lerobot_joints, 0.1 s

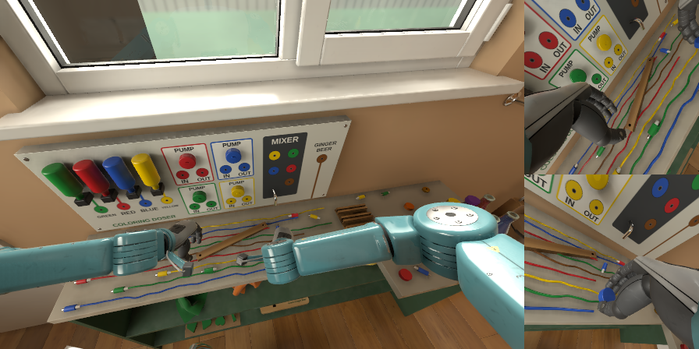R joints 72 9 -112 102 27 -87 117, 401 -2 59, 0 0 -100, 99 -15 0, 25, tips 16 26 124, 21 66 125, 4 66 126. L joints 35 65 -69 135 14 -71 77, 360 242 101, -1 0 -100, -100 0 1, 35, tips 15 -22 124, 21 -72 126, 4 -72 126. Torso joints 379. Base. Camera 127 11 640, 72 10 -69, 14 -99 0
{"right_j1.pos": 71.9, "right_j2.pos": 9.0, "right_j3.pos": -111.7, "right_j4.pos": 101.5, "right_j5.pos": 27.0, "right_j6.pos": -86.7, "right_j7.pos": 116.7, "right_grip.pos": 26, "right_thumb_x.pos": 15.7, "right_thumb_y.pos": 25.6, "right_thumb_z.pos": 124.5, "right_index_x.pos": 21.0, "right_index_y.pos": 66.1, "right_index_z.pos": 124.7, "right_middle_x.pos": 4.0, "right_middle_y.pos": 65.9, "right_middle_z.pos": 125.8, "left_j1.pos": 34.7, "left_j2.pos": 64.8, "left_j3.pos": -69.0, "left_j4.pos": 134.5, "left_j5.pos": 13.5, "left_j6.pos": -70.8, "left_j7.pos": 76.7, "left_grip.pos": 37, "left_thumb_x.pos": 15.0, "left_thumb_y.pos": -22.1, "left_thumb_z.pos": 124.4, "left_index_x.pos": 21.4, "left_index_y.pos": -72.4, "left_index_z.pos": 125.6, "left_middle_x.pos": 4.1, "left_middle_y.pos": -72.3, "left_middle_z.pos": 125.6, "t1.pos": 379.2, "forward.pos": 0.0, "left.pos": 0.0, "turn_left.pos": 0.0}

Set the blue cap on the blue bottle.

{"right_j1.pos": 72.5, "right_j2.pos": 9.4, "right_j3.pos": -111.4, "right_j4.pos": 102.5, "right_j5.pos": 27.4, "right_j6.pos": -86.6, "right_j7.pos": 115.9, "right_grip.pos": 11, "right_thumb_x.pos": 16.0, "right_thumb_y.pos": 35.4, "right_thumb_z.pos": 122.4, "right_index_x.pos": 20.8, "right_index_y.pos": 61.7, "right_index_z.pos": 124.0, "right_middle_x.pos": 4.3, "right_middle_y.pos": 61.7, "right_middle_z.pos": 124.5, "left_j1.pos": 34.7, "left_j2.pos": 64.8, "left_j3.pos": -69.0, "left_j4.pos": 134.5, "left_j5.pos": 13.5, "left_j6.pos": -70.8, "left_j7.pos": 76.7, "left_grip.pos": 37, "left_thumb_x.pos": 15.0, "left_thumb_y.pos": -21.6, "left_thumb_z.pos": 124.4, "left_index_x.pos": 21.3, "left_index_y.pos": -72.3, "left_index_z.pos": 125.6, "left_middle_x.pos": 4.1, "left_middle_y.pos": -72.9, "left_middle_z.pos": 125.6, "t1.pos": 379.2, "forward.pos": 0.0, "left.pos": 0.0, "turn_left.pos": 0.0}
